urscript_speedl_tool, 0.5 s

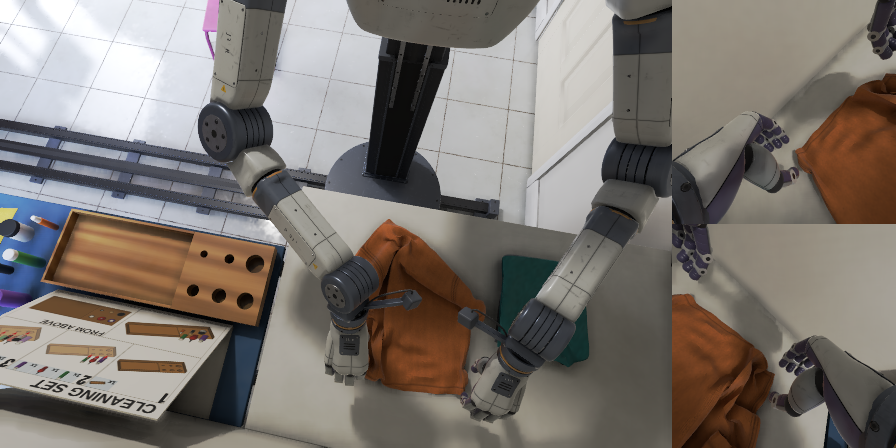R 22 812 -8, 0 100 0, -3 0 -100, 40, tips 15 19 124, 21 75 125, 4 74 125, -13 75 121, -28 77 109. L 246 812 -65, 0 100 0, 36 0 93, 39, tips 15 -20 124, 21 -74 125, 4 -74 125, -13 -75 122, -28 -77 109. Base. Camera 893, -2 95 30, 100 2 0

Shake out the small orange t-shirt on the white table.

speedl(in_tool([-0.005, 0.010, 0.092, -0.01, -0.01, 0.11]), a=5) # right
rq_move(147) # right
set_thumb([0.000, 0.000, 0.000]) # right
set_index([0.000, 0.000, 0.000]) # right
set_middle([0.000, 0.000, 0.000]) # right
set_ring([0.000, 0.000, 0.000]) # right
set_little([0.000, 0.000, 0.000]) # right
speedl(in_tool([0.003, -0.011, 0.092, 0.00, -0.02, 0.00]), a=5) # left
rq_move(149) # left
set_thumb([0.000, 0.000, 0.000]) # left
set_index([0.000, 0.000, 0.000]) # left
set_middle([0.000, 0.000, 0.000]) # left
set_ring([0.000, 0.000, 0.000]) # left
set_little([0.000, 0.000, 0.000]) # left
set_base([0.000, 0.000, 0.000])
